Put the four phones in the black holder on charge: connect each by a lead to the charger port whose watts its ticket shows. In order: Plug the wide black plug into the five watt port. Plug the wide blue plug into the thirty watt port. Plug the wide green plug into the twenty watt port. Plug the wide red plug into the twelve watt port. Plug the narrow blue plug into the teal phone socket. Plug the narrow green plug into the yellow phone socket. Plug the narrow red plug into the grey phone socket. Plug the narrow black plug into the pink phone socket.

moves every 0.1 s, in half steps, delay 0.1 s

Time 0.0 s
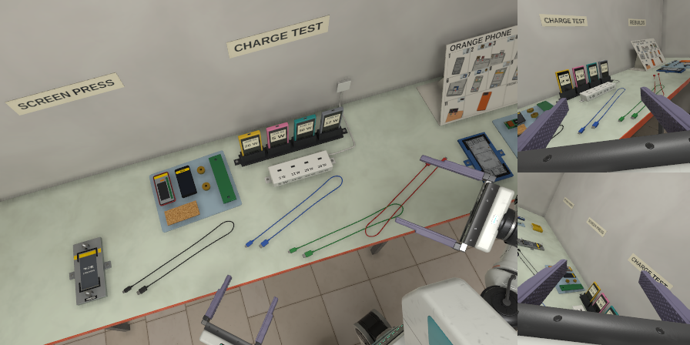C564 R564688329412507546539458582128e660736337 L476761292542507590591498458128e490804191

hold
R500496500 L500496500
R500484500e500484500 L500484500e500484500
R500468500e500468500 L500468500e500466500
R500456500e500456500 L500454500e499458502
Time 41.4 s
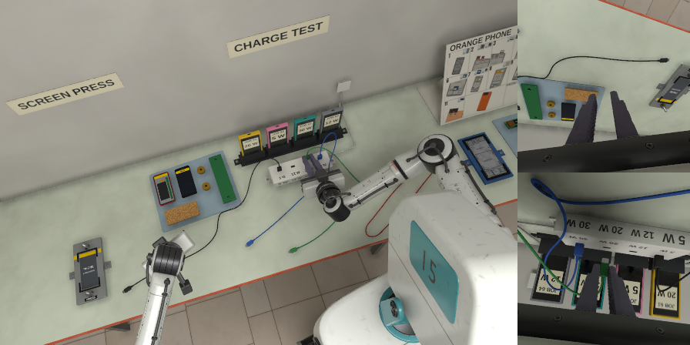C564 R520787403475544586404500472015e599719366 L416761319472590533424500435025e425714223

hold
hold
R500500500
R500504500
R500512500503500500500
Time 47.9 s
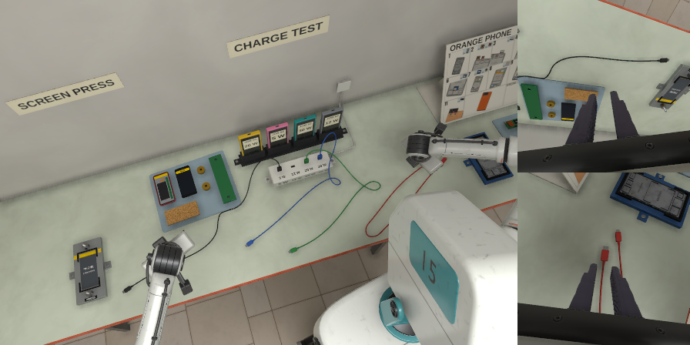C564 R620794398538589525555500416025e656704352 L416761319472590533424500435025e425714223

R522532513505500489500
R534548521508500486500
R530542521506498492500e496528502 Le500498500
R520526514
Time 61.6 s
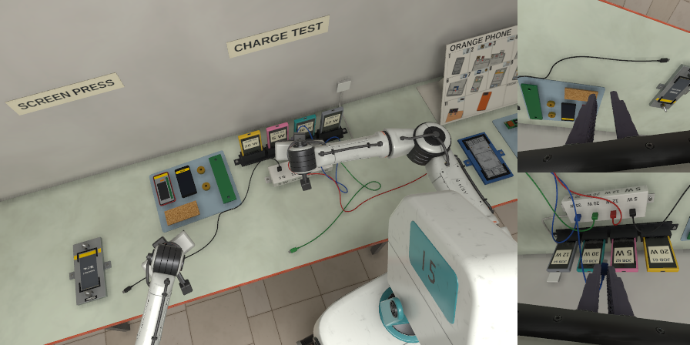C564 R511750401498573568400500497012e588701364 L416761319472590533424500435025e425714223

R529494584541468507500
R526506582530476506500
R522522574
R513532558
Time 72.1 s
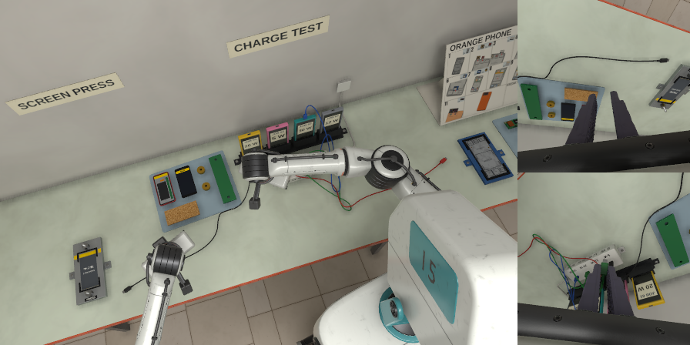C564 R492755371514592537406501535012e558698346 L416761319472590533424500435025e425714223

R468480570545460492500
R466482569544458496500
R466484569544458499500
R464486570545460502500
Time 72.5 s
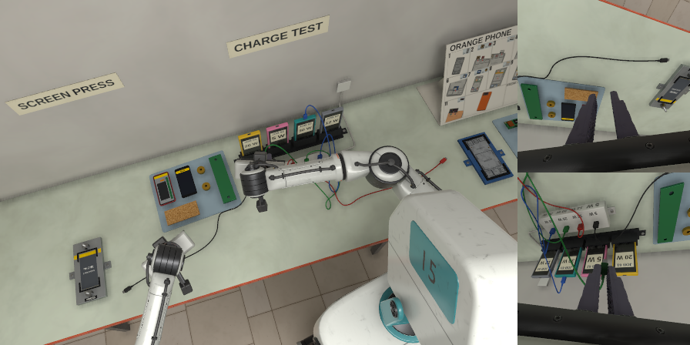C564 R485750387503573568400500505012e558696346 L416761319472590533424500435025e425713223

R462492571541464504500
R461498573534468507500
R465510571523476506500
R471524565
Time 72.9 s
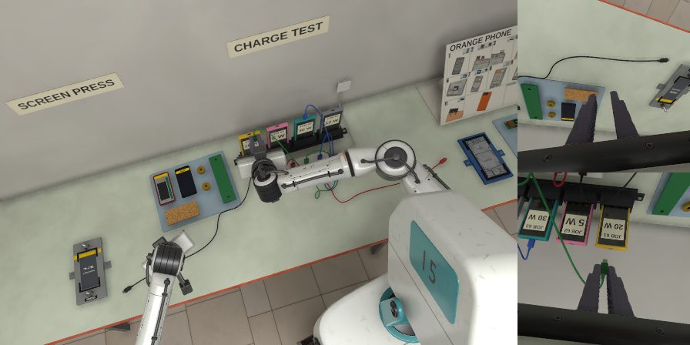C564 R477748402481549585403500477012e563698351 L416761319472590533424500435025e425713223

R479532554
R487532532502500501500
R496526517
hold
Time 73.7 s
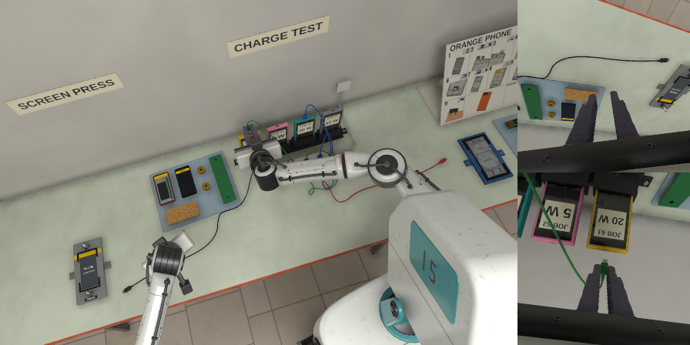C564 R472755415476545586404500473012e561706350 L416761319472590533424500435025e425713223

R501508498e497498498
R500516497e498498496
R500516497e497506498
R500514500
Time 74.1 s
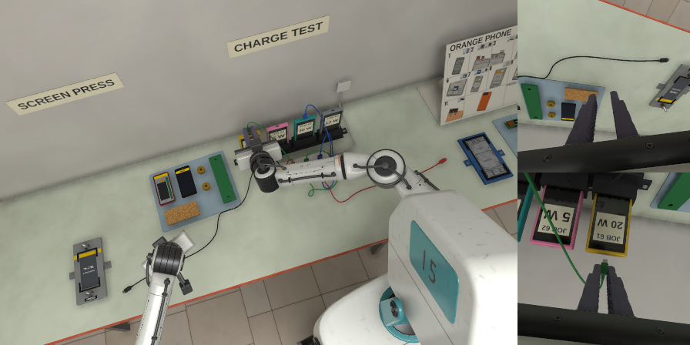C564 R472757414476545586404500473012e560706350 L416761319472590533424500435025e425713223

R500516500497500500500
R500516500
hold
R500512500497500498500
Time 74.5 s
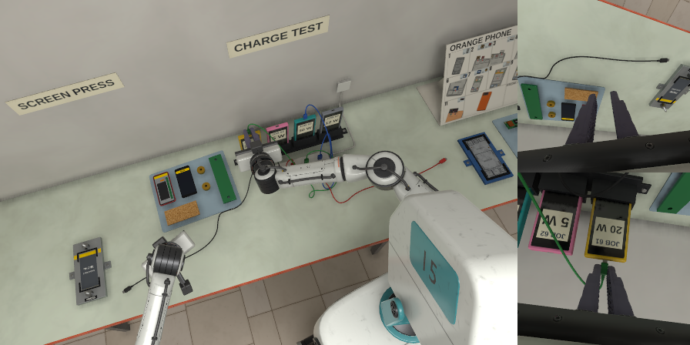C564 R472760414475545586404500473012e560708350 L416761319472590533424500435025e425713223

hold
hold
R501518498
R501526498496500499500
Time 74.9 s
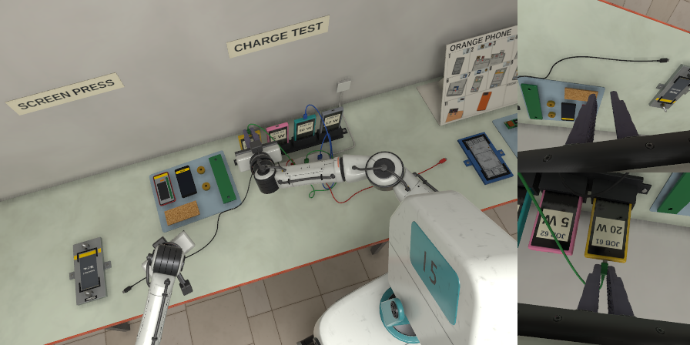C564 R472760414476545586404500473012e560708349 L416761319472590533424500435025e425713223

R501530498494500498500
R501536498491500496500
hold
hold
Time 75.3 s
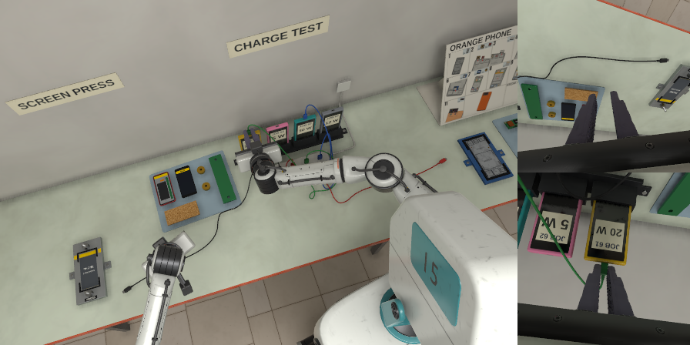C564 R472761414476545586404500473012e560709349 L416761318472590533424500435025e425713223

R501516498496500499500
R501504498500500500500
R500502500
hold
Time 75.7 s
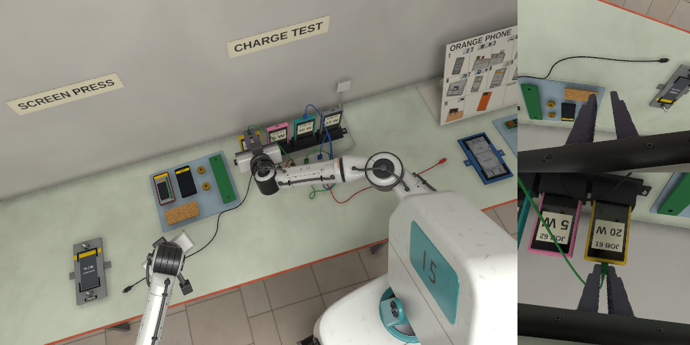C564 R472761414476544586404500473012e560709349 L416761319472590533424500435025e425713223

hold
hold
R500502500500500500510
R500502500500500500509
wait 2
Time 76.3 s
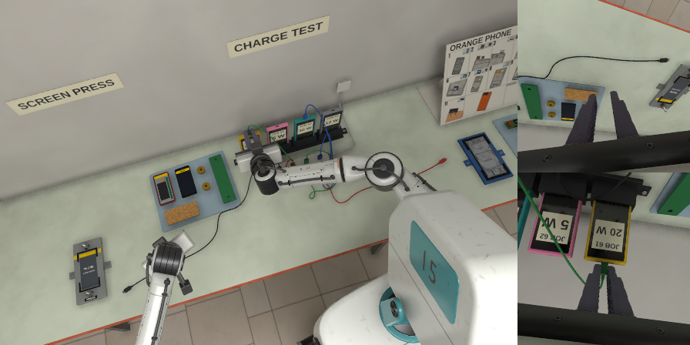C564 R472761414476545586404500473019e560709349 L416761319472590533424500435025e425713223

R501496498
R507484483
R517472465500498500500e519466515
R539460451496494499500e546446532
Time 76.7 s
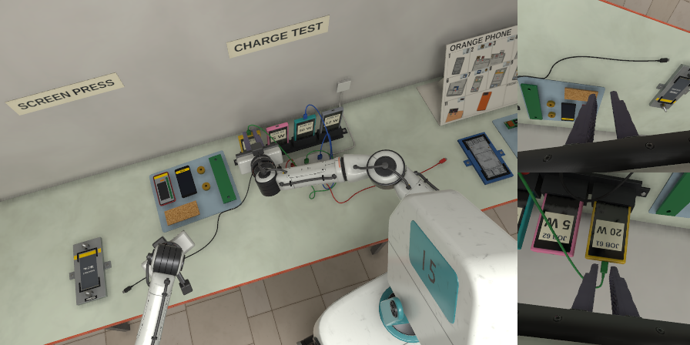C564 R473759411475545586404500473021e561708350 L416761319472590533424500435025e425713223

R561456447488488496500e580436546
R580462456475474490500e618436555
R590478462467460484500e647442551
R596488467463454479500
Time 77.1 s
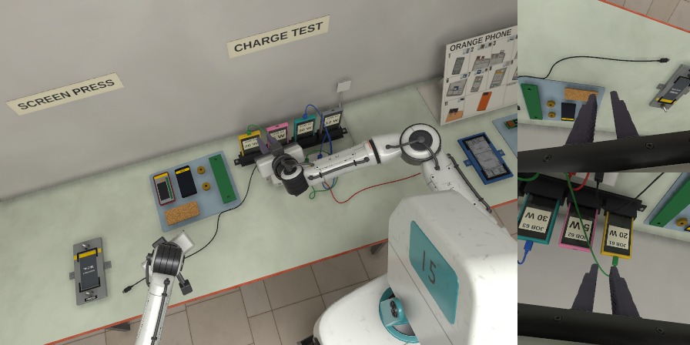C564 R487751401466556575409501458021e578695359 L416761319472590533424500435025e425713223

R602496469463452476500
R609502473465452473500
R615506478469452471500
R620510481472452471500
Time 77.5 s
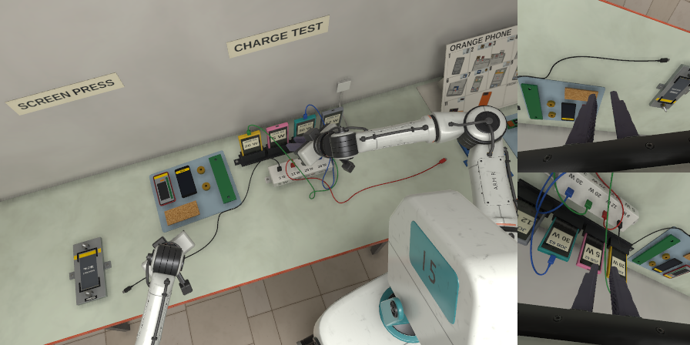C564 R510751395457579544429501429021e610688365 L416761319472590533424500435025e425714223

R627514486474452467500e585504486
R630520488478454465500e566504485
R631522491481456465500e552508488
R633524495484458464500e541512490
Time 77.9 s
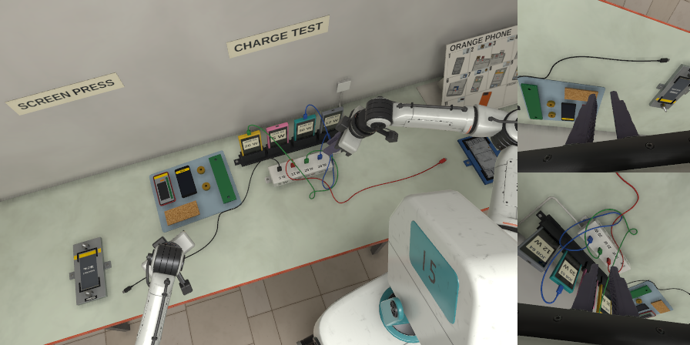C564 R538754392468594516458501409021e630689362 L416761319472590533424500435025e425714223

R635528499486458464500e534508490
R635532502492460463500e536506486
R631532504495460465500e534506487
R632534507498462464500e531508487
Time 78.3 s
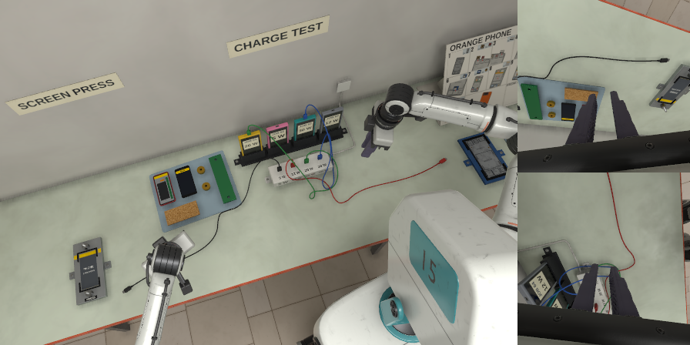C564 R566760392491600502488501401021e640691359 L416761319472590533424500435025e425713223

R632538509500462466500e536510484
R630542510501464467500
R627544510503466468500
R623546513506466467500
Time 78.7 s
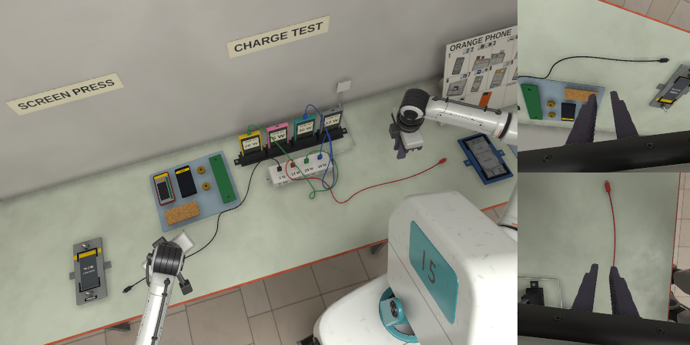C564 R595769394515599503516500401021e648694356 L416761319472590533424500435025e425714223

R619550515509466470500
R612556515509468472500e546522469
R602562515510470475500e541520470
R581562513509476480500
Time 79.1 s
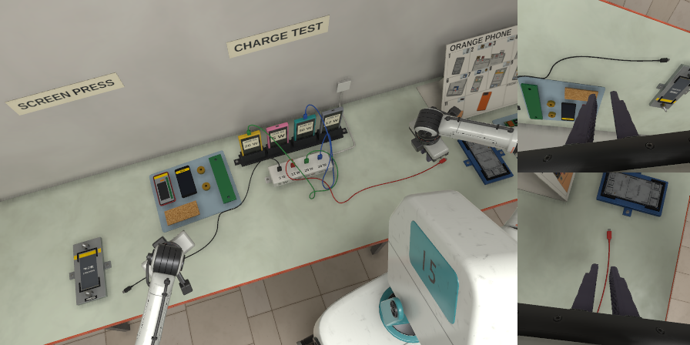C564 R620780397534593515541500409021e658699349 L416761319472590533424500435025e425714223

R559560510508482486500
R535550505506490492500e510526492
R518540503
R506522502
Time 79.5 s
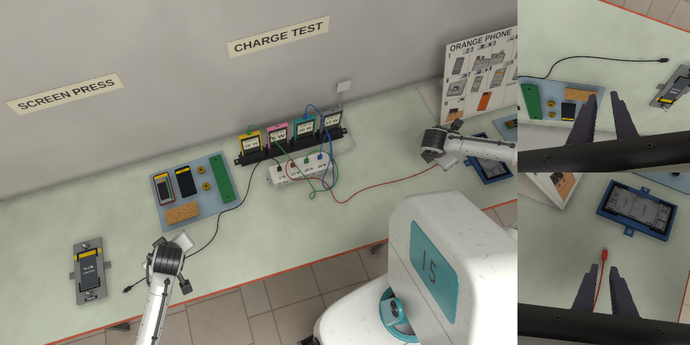C564 R631793399540589524551500414021e663704346 L416761319472590533424500435025e425713223

R500506500500500500500
R498500499
hold
R503504502
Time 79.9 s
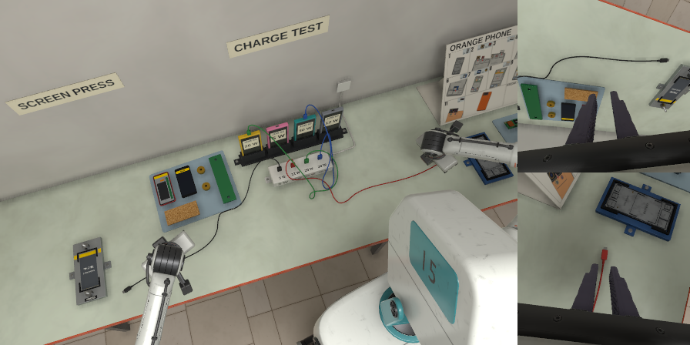C564 R632794399540588524551500414021e663705346 L416761319472590533424500435025e425713223

R521526512
R540546520
R538546519
R524530514
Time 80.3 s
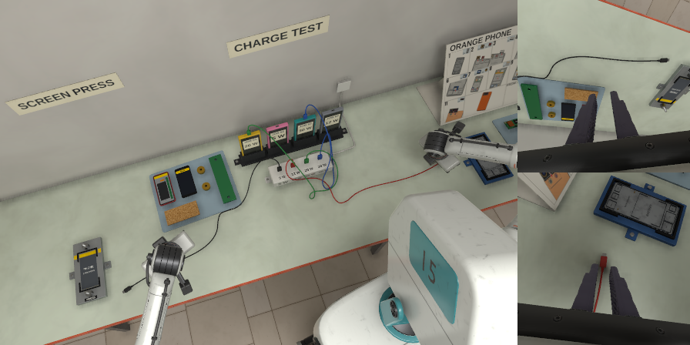C564 R637801402540589523551500414021e663707346 L416761319472590533424500435025e425713223

R510516510
R505510503
R502506501
hold
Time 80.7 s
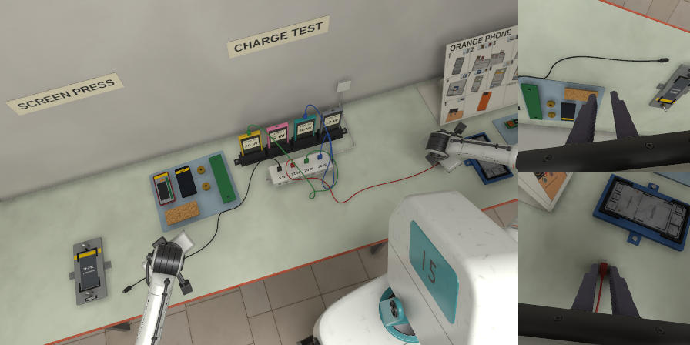C564 R640804403540589524551500414021e663708346 L416761319472590533424500435025e425713223

hold
R500502500500500500479
hold
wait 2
R502500501
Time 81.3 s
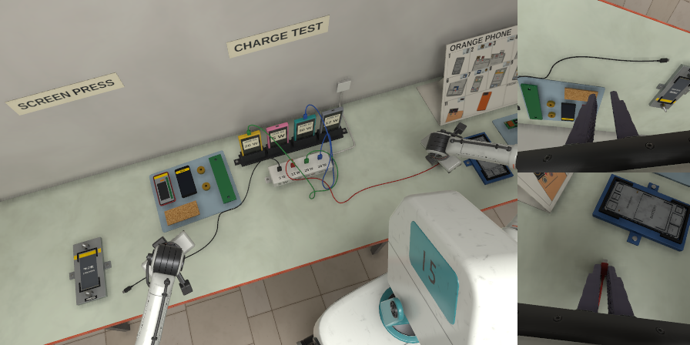C564 R640804403540588524551500414012e663708346 L416761319472590533424500435025e425713223

R500480500
R494454501
R483426503
R473410503
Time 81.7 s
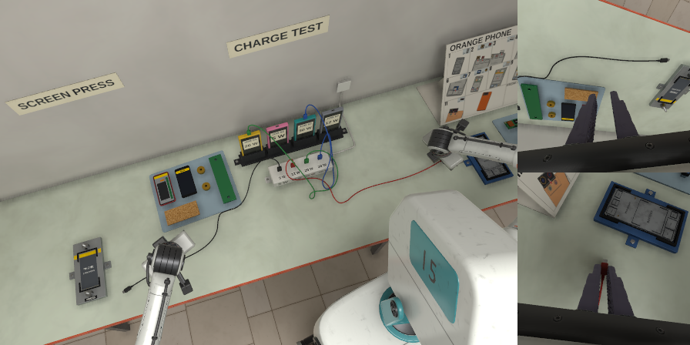C564 R639798403540589524551500414012e665707344 L416761319472590533424500435025e425713223

R455404505497506505500
R439404506493512510500
R423412509491522516500
R410422510490532522500
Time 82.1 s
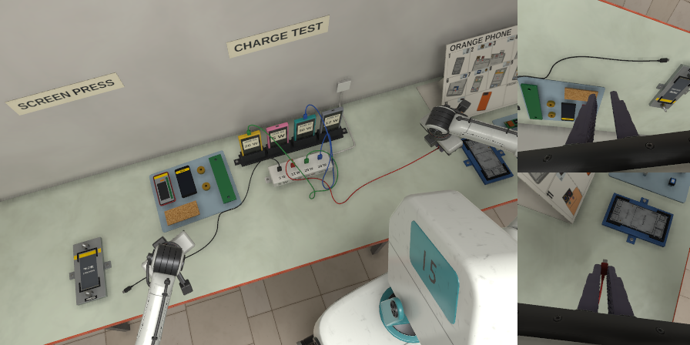C564 R628777405536591519545500411012e663703346 L416761319472590533424500435025e425713223

R400432511489538529500
R394440512490540535500e447472534
R392450515493542539500e456476525
R393458518495544538500
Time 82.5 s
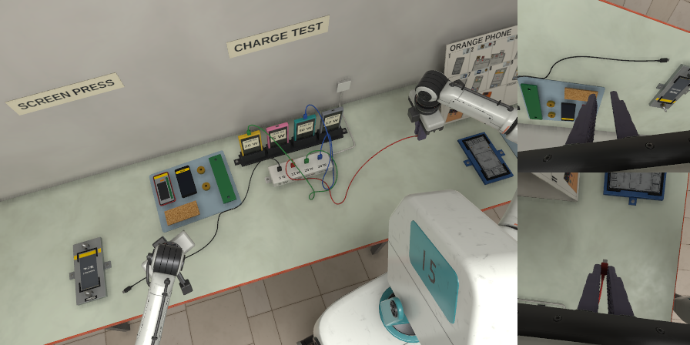C564 R606762407517598503518500402012e651697354 L416761319472590533424500435025e425713223

R396466520500546539500
R400472521503546541500
R406476522506544541500
R412480524510544538500
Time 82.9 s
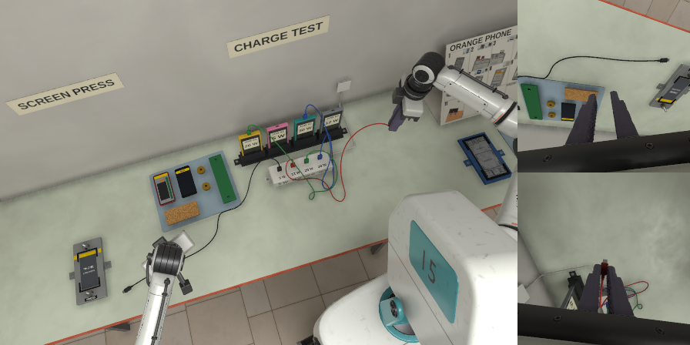C564 R583755411488599502483500401012e645695358 L416761319472590533424500435025e425713223

R416482527513546538500e511502495
R422486528515546537500
R428488530519544535500
R434492532523544533500
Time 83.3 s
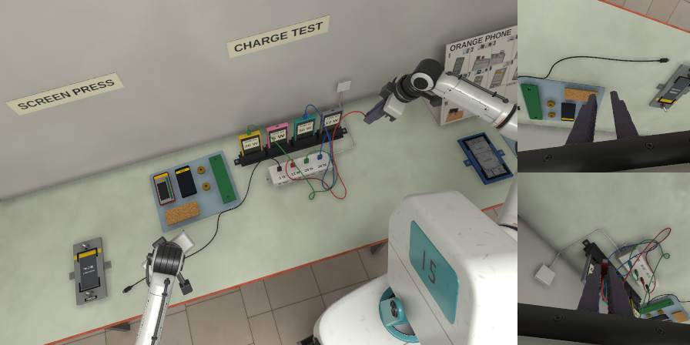C564 R565751417465592520451500413012e646696357 L416761319472590533424500435025e425713223

R440494534524546532500
R445496533527546528500
R451498532531546526500
R457502531532544525500
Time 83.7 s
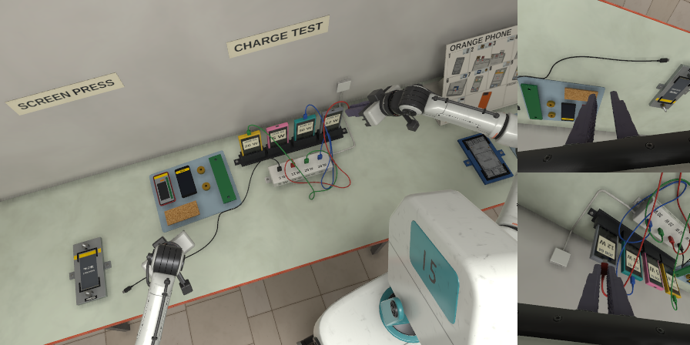C564 R552750424458576550424501435012e648698357 L416761319472590533424500435025e425713223

R464502534533544523500
R473504532532542520500
R481506528529536515500
R488510524525530510500e449524521
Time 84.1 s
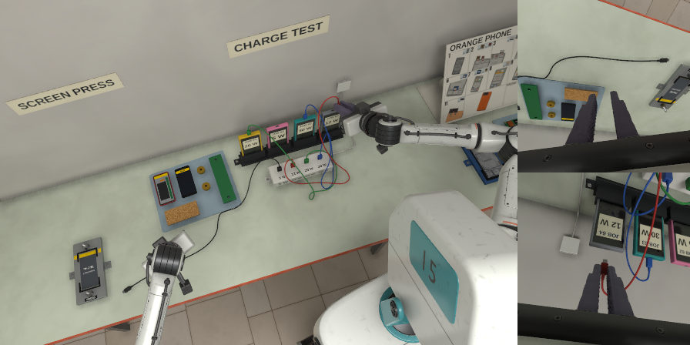C564 R545752431468555577408500462012e640703361 L416761319472590533424500435025e425713223

R492518521515518506500
R494524515508508503500
R497516508
R500506503
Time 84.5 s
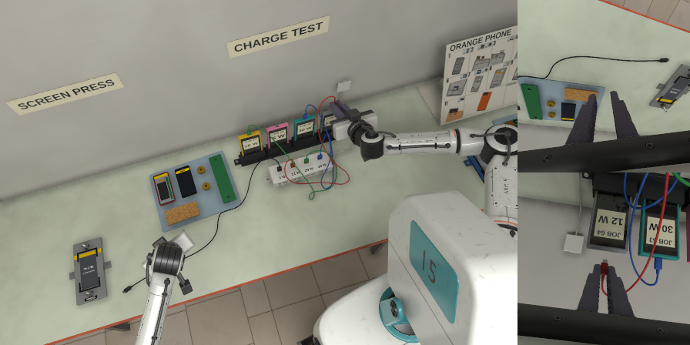C564 R543756435476546586404500473012e632708364 L416761319472590533424500435025e425713223

hold
hold
R500506500
R498512499
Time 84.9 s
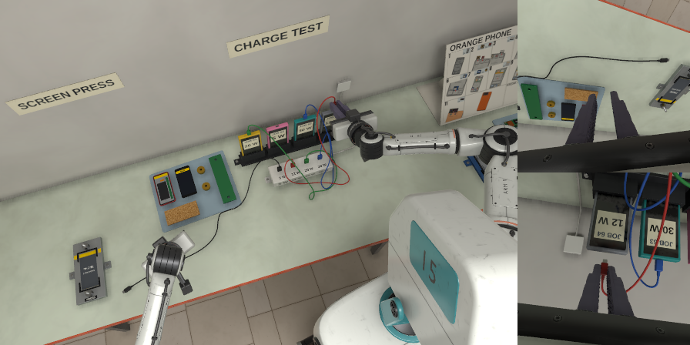C564 R543756435476546586404500473012e632709364 L416761319472590533424500435025e425713223

R498514499
R500514500
R500516500498500499500
R501518498
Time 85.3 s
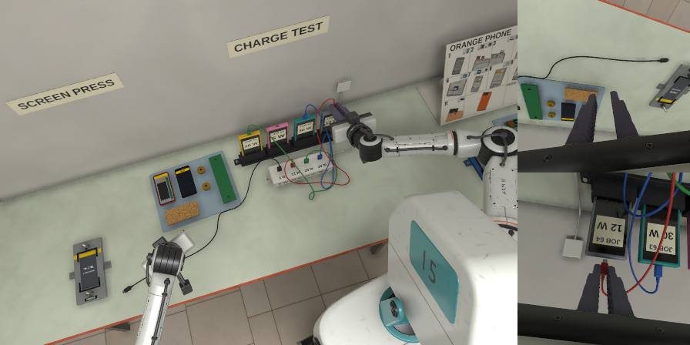C564 R543759435476546585404500473012e631710364 L416761319472590533424500435025e425713223

R501514498496500499500
hold
hold
R501510498498500499500
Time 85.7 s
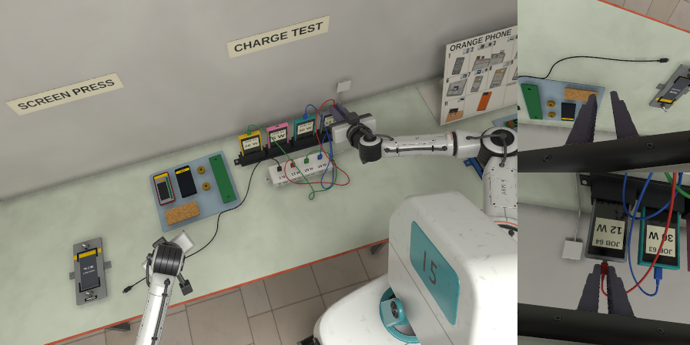C564 R543760435476546585404500473012e631711364 L416761319472590533424500435025e425713223

hold
hold
R500518500
R500524500494500498500
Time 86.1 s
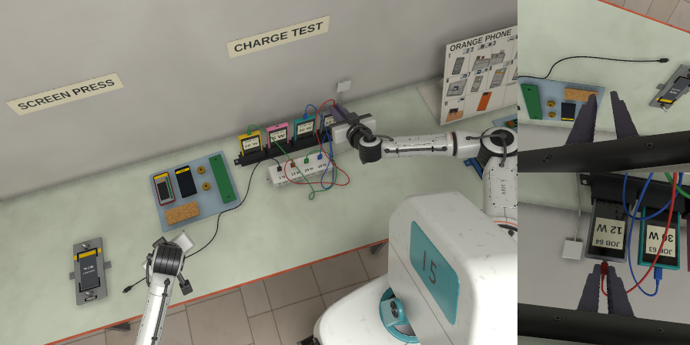C564 R543760435476546586404500473012e631711364 L416761319472590533424500435025e425713223

R501530498
R501536498490498498500
R501534498
R502528497492500497500
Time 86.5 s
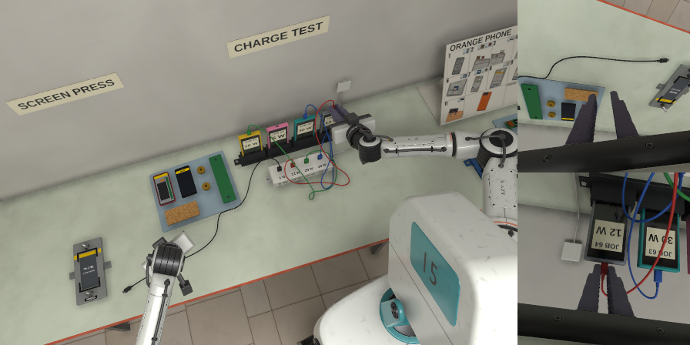C564 R543761435475547585404499472012e631712364 L416761319472590533424500435025e425713223

R502516497497500498500
R501504498500500500500e500496500
R502502501500500500500e500494500
R502500501
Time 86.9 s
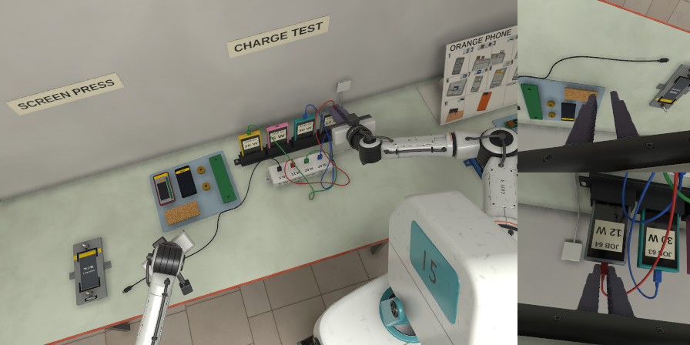C564 R543761435475546585404500472012e631712364 L416761319472590533424500435025e425713223

hold
hold
hold
R500500500500500500512 L500500500500500500496
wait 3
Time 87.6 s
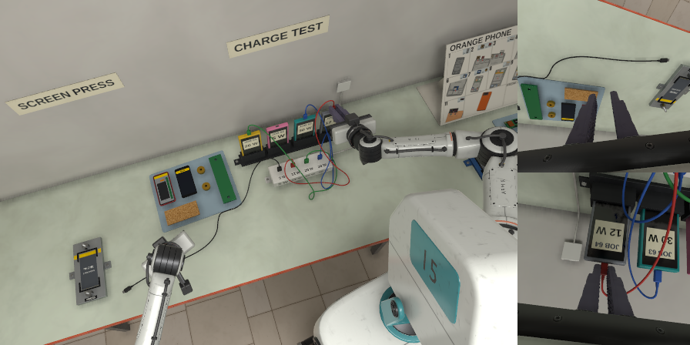C564 R543761435475546585404500472012e631711364 L416761319472590533424500435025e425713223

hold
hold
R501498496 L497500500
R507488480 L479506495
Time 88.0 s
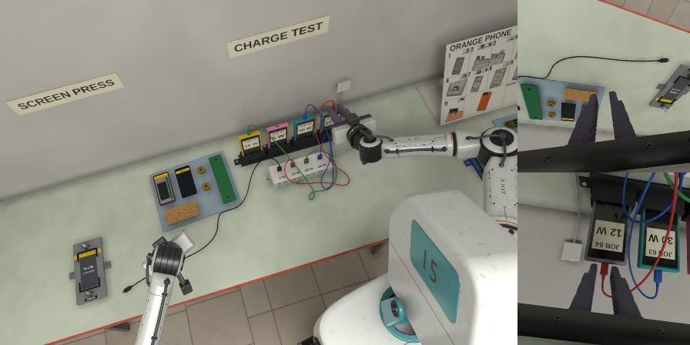C564 R543761435475546585404500472024e631711364 L416761319472590533424500435021e425713223

R515476461 L459512489500502500500
R531462441494502498500 L447522482495512497500
R550452428488502496500e553464481 L443530480489524492500e501498488
R575456431476504493500e568454469 L450534480482538487500e499508509
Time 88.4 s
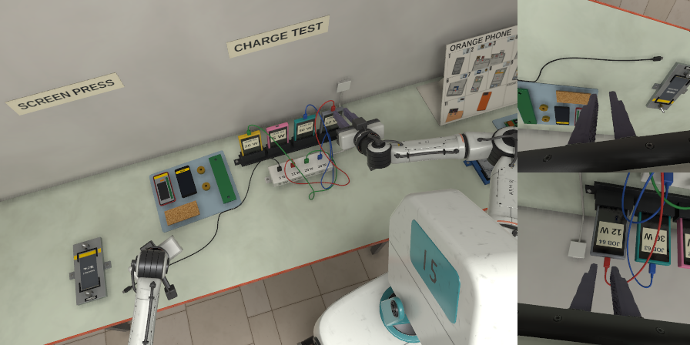C564 R548755425476549584404499473024e636709363 L407765316476592532420500440021e426712220

R598468437464506489500 L461530483478548487500e495520531
R613482450456506486500 L470530484474552489500e493516549
R621496460455504488500 L471530485471552492500
R621512470455504491500 L471528485469554495500
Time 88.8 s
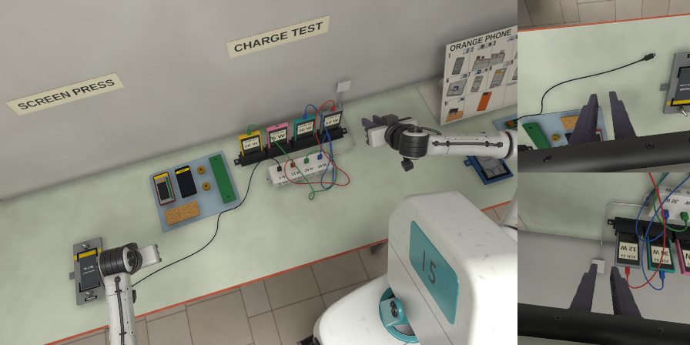C564 R570749412484571569403501477024e653701354 L398772312495598520404501472021e425715226

R615522478460504491500 L473528483470554498500
R600534487467504492500 L473528483469552503500
R576542492475504494500 L471528482469552505500
R547544496483504496500 L470528484470552508500
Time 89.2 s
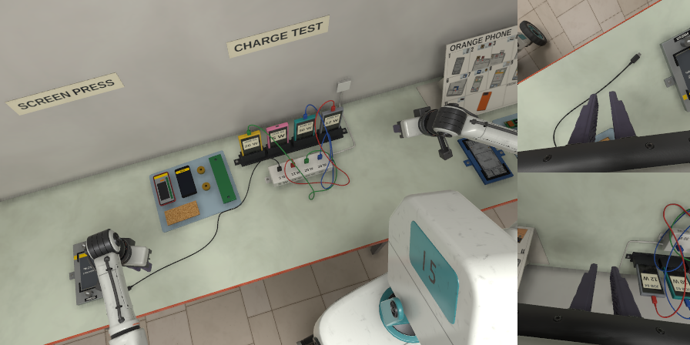C564 R593754408490587548402500479024e666702343 L392778308500600498401501512021e424717241

R524540500492502497500 L469528485470552511500
R510524500 L470528487472554512500
L470530487474554516500
L471532489477552518500
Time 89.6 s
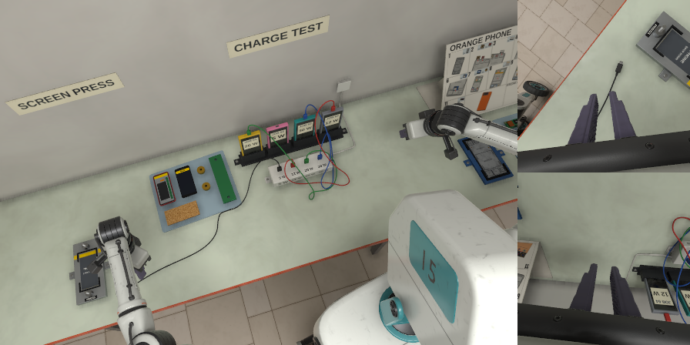C564 R598761407491590543402500480024e668704340 L386784305488597478413501550021e426719251

L473532493477548518500
L478530497483540517500
L482528497487534515500
L488526496492524511500
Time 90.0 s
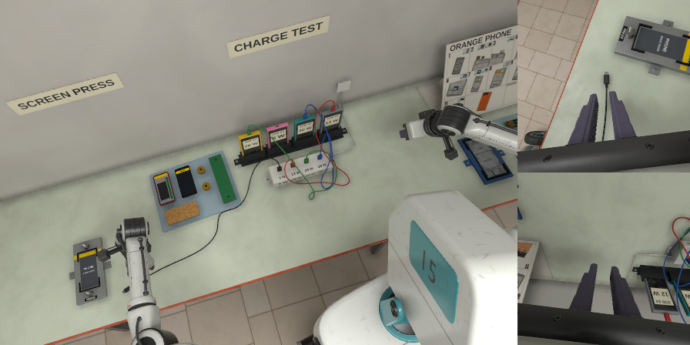C564 R598761407491590543402500480024e668704340 L381791304467590471435500576021e426721252

L494524498495516507500
L498516499498508503500
hold
hold
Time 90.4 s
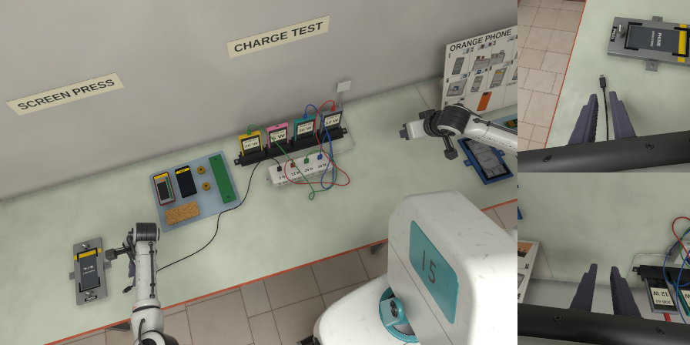C564 R598761407491590543402500480024e668704341 L379795303460587472443500582021e426723251

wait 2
L479524485
L458548473
L462548474
L479530485e500502500
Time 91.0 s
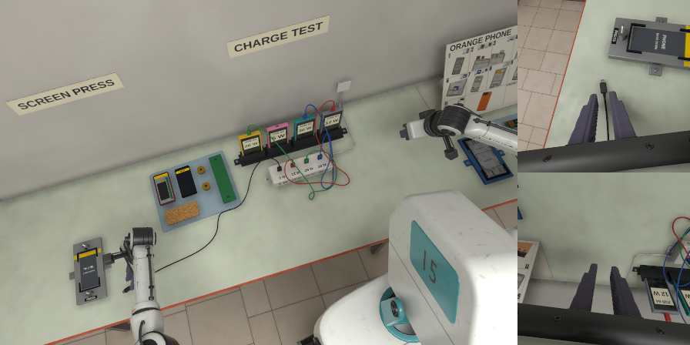C564 R598761407491590543402500480024e668704341 L375800300460587472443500582021e427725250

L489516492
L493510495
hold
hold
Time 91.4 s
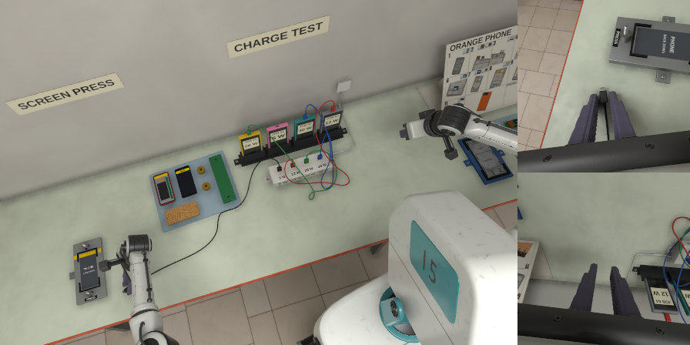C564 R598761407491590543402500480024e668704341 L372804298460587472443500582021e427725250

L498504499500500500479
hold
hold
hold
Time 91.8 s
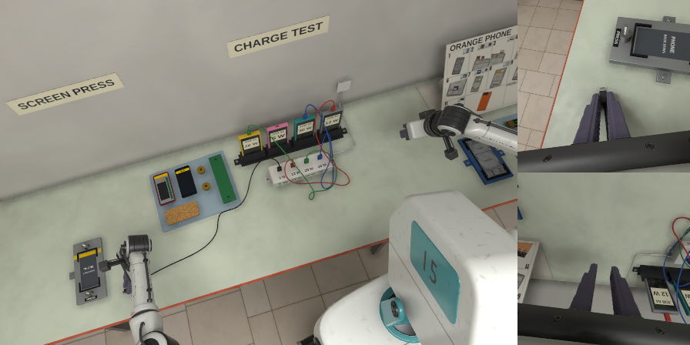C564 R598761407491590543402500480024e668704341 L372804298460587472443500582012e427725250

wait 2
L502492501
L502470504
L512440511
L528418522
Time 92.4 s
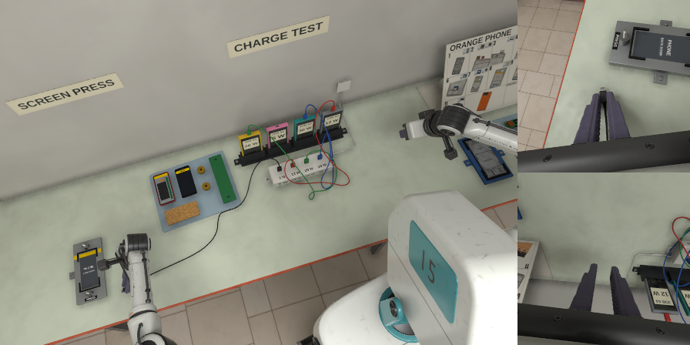C564 R598761407492590543402500480024e668704341 L372800299460587472443500582012e426724249

L546412535501496496500
L562416548505490489500
L576424558510484485500
L586434565515480481500
